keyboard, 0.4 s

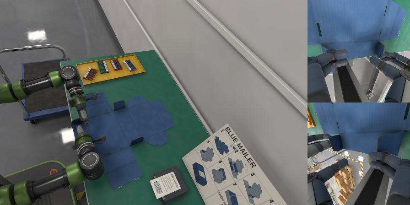R -192 829 418, -26 82 51, 38 57 -73, 46, tips 0 -32 130, 12 31 130, -12 32 131. L -198 825 513, 25 88 -40, 39 -47 -79, 46, tips 0 32 130, 12 -31 131, -12 -31 131. Base. Camera 913, 12 76 63, 99 -16 0

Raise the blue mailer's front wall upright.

R> a30 f26 s44 k3 l1 middle 0 -1 0 L> d61 f34 w16 i16 q1 j5
